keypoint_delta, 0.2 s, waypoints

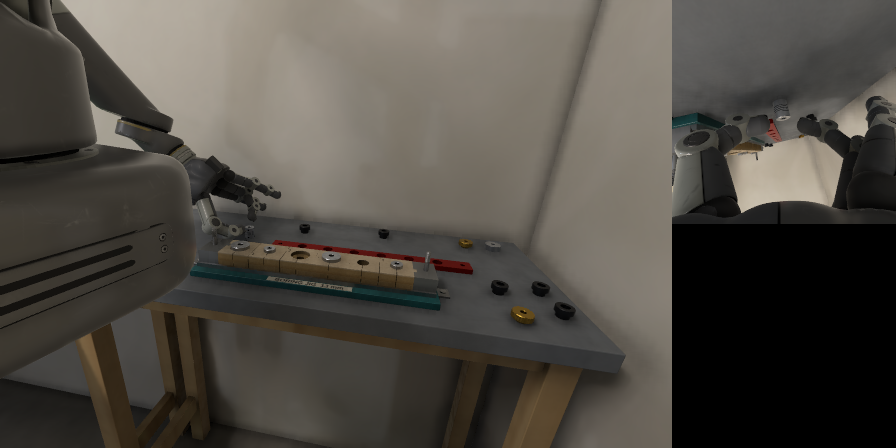R -182 238 635, 69 72 3, 22 -26 94, 33, tips 0 -30 158, 30 111 168, 0 27 160, -30 111 168. Base. Camera 268, 2 33 94, 100 -5 0

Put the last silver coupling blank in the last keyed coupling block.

R501485500499501495501499504t500499500i500513490m500502500r500512491 B500500500
